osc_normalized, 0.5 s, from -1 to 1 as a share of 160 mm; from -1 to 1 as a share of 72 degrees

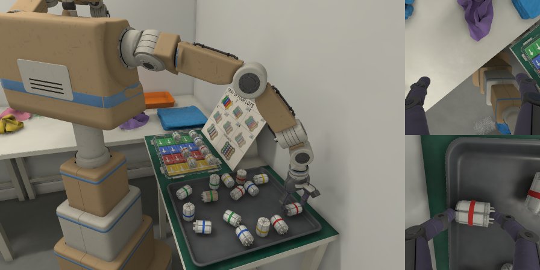R 97 -777 36, 11 -13 -99, -65 74 -17, 51, tips 0 -34 146, 0 34 146. L 413 229 373, 0 0 -100, 0 -100 0, 126, tips 0 75 146, 0 -74 147. Base. Camera -632 -662 634, 85 28 -45, 34 -94 5

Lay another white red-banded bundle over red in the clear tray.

[-0.001, -0.005, 0.064, 0.000, 0.000, 0.000, 0.50, 0.000, 0.069, -0.015, 0.000, -0.092, -0.019, 0.000, 0.000, 0.000, 0.000, 0.000, 0.000, -1.00, 0.000, 0.000, 0.000, 0.000, 0.000, 0.000, 0.000, 0.000, 0.000]
